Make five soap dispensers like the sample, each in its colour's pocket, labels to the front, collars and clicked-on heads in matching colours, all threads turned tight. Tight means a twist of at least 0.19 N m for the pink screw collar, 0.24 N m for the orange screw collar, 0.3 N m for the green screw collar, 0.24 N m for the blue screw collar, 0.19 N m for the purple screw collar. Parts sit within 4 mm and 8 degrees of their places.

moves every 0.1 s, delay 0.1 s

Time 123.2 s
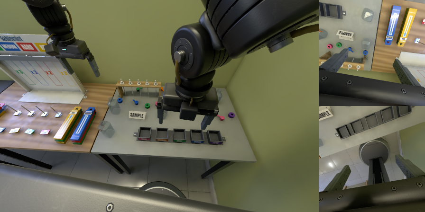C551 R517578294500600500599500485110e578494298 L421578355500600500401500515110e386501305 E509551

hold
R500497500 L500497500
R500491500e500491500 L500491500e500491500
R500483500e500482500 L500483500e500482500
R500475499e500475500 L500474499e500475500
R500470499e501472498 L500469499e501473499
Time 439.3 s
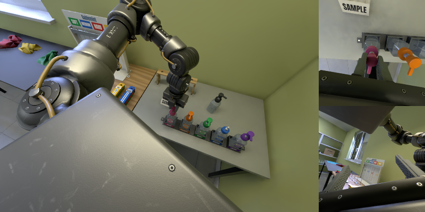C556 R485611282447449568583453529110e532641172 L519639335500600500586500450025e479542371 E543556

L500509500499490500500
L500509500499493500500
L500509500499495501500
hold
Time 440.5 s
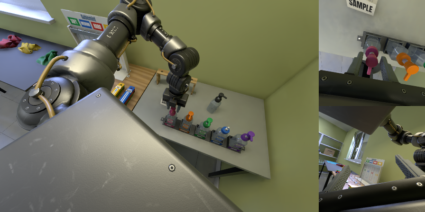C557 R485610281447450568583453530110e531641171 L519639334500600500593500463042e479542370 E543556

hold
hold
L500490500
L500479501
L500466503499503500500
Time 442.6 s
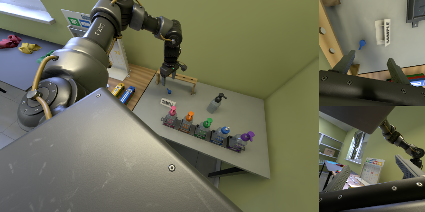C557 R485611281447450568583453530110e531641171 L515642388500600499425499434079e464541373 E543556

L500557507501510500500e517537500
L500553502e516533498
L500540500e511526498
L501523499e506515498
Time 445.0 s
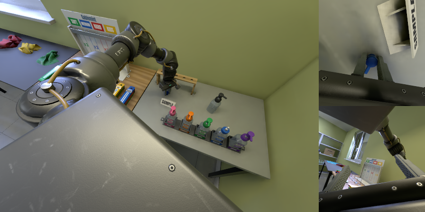C557 R485611281447450568583453530110e531641171 L515677393500600500414500449025e475565371 E543556

hold
L500490499
L500478499
L501460499
L502448498500499500500
L507445492500495500500
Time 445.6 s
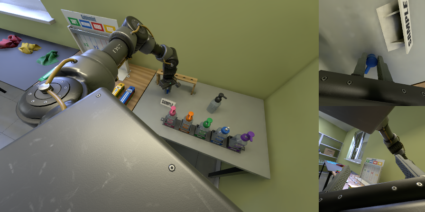C557 R485611281447450568583453530110e531641171 L515670392500600500414500449025e473560372 E543556

L512451485500490500500
L520460475500484501500
L527466467499479501500
L534473458499475500500
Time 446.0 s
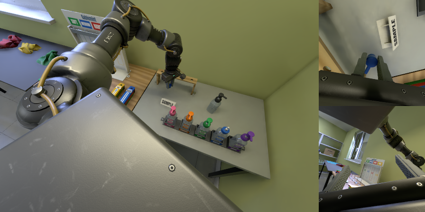C557 R485611281447450568583453530110e532641171 L519651388500600501420501439025e470548373 E543556

L539478452500471500500e528491494
L542482448500468500500e536494491
L545484446500466500500
L546486445499465500500
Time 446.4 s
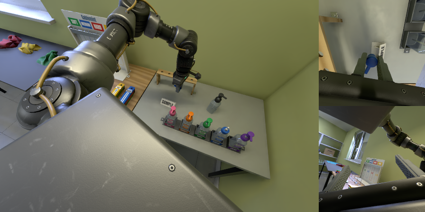C557 R485611281447450568583453529110e532641171 L533643371500600500447500415025e479544371 E543556

L546486445500465500500
L545487445500465500500e550493478
L545487444500465500500e551489474
L545486444499465500500e551483469
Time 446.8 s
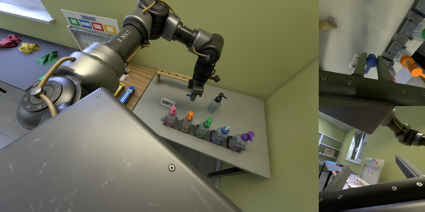C557 R485611281447450568583453530110e531641171 L550637350500600500489500401025e496543364 E543556

L545486444499465500500e551488465
L544486446500465500500e549490462
L544487446500465500500e547489458
L544487447500465500500
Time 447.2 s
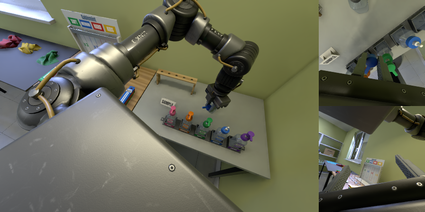C557 R485611281447450568583453529110e531641171 L566632330500600500533500406025e515539352 E543556

L541487449500468500500e540493455
L532490459500475500500e530493462
L522493473500483499500e520493472
L511497487500491499500
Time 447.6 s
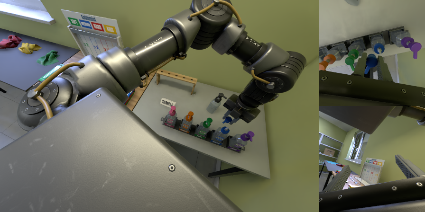C557 R485611281447449568583453529110e531641171 L581627311499600500568500427025e530535336 E543556

hold
L500500501500499500500
hold
hold
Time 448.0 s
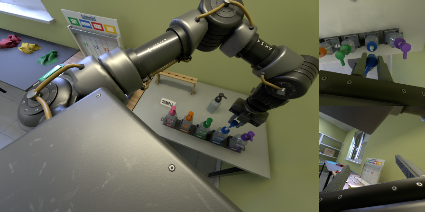C557 R485611281447450568583453530110e531641171 L585626307500600500574500433025e533534332 E543556

L501508501
L502516502
L501524502
L501524501
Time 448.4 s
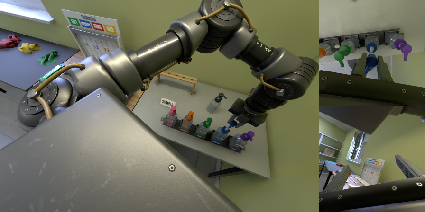C557 R485611281447450568583453529110e531641171 L585629308500600500574500433025e534536332 E543556

L500519500
L500513500
hold
hold
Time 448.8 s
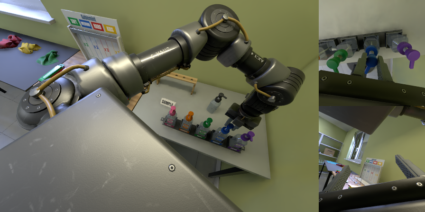C557 R485611281447450568583453530110e531641171 L585636308500600500574500433025e534542331 E543556

hold
hold
L500506500500497500500
L500509500500495500500
L499511500500492500500
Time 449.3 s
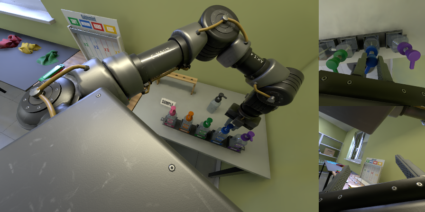C557 R485611281447450568583453529110e531641171 L585637308500600500575500433025e535542332 E543556

L500511500500489500500
L500512501500486501500
L500512501500484501500
L499512500500483501500
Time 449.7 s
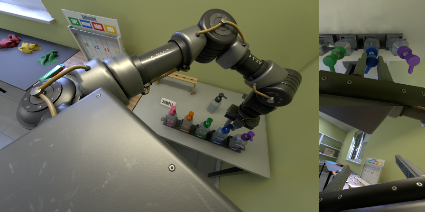C556 R485611282447450568583453529110e532641172 L586637308500600500583500444025e535544332 E543556

L499513500500482500500
L499512501499482500500
L499510500499482500500
L499509500500483501500
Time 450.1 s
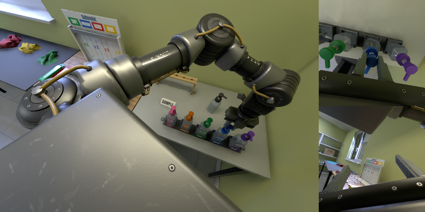C557 R485611282447450568583453529110e532641171 L585638308501600500593500463025e535546333 E543556

L500509500500485501500
L500509500500491501500
hold
hold
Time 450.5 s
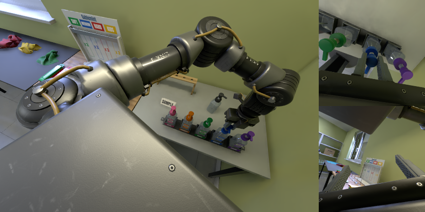C556 R485611282447450568583453529110e532641172 L585638308500600500598500481025e535548333 E543556

L500505501e500500500
Re500499500 L500502501500500500517e500494499
L500501501
hold
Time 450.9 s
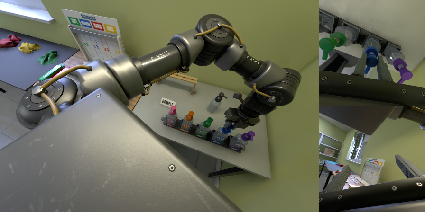C557 R485610281447450568583453530110e531641171 L585638308500600500598500481025e534546333 E543556

hold
hold
hold
hold
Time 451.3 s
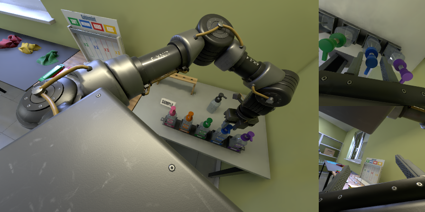C557 R485611281447450568583453530110e531641171 L585639308500600500598500481042e534546333 E543556

hold
L500489500
L500475500e498477500
L500455500e496459498
L500444500e494453497
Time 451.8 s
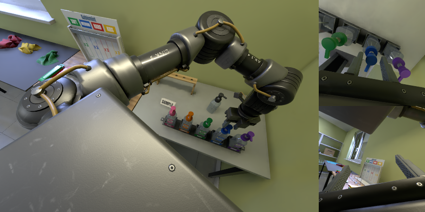C557 R485611281447450568583453530110e531641171 L585635308500600500598500481042e534543333 E543556

L500447499e493457496
L499460499e494464494
L499479500e497477494
hold
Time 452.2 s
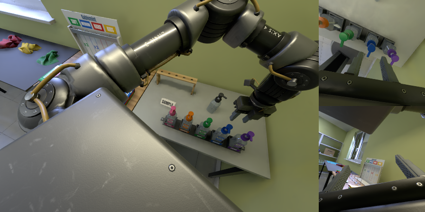C557 R485611281447450568583453530110e531641171 L585616308501600500598499481042e532527332 E543556

hold
hold
hold
hold
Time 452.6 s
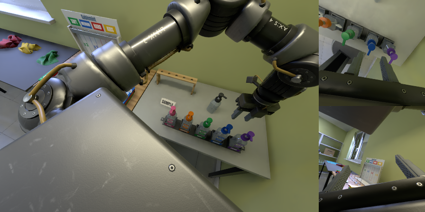C557 R485611281447450568583453530110e531641171 L585614308500600500598500481042e531524330 E543556

hold
hold
hold
hold
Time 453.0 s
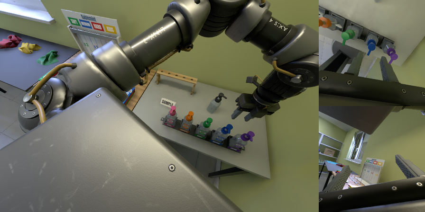C557 R485611281447450568583453530110e531641171 L585614308500600500598500481042e531524331 E543556

hold
hold
hold
hold
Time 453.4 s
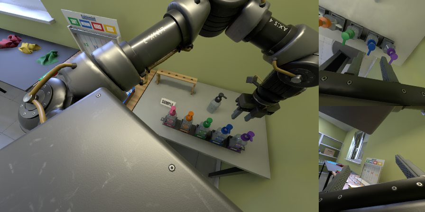C557 R485611281447450568583453530110e531641171 L585614308500600500598500481042e531524331 E543556

done
